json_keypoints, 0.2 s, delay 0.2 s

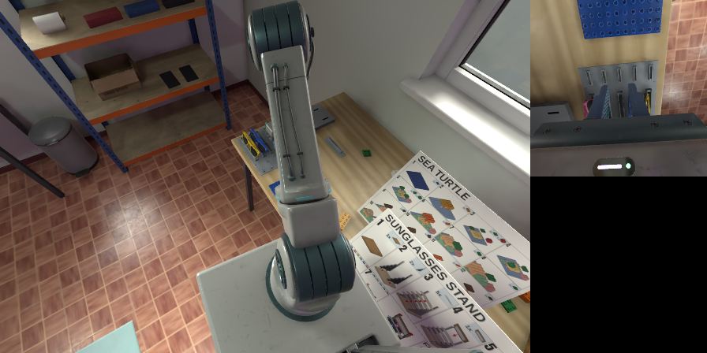R 536 -180 120, -1 0 -100, -11 99 1, 29. Base. Head -23 57. Camera -12 122 868, 50 -21 -84, -40 -92 0
{"arm": {"points": [536.7, -180.3, 239.5, 538.5, -204.1, 119.4, 533.3, -155.4, 119.7]}, "base": [0.0, 0.0, 0.000], "head": [-0.407, 0.999]}

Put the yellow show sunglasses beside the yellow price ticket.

{"arm": {"points": [619.5, -128.9, 213.8, 622.3, -153.4, 93.9, 617.2, -104.8, 93.7]}, "head": [-0.409, 0.999]}
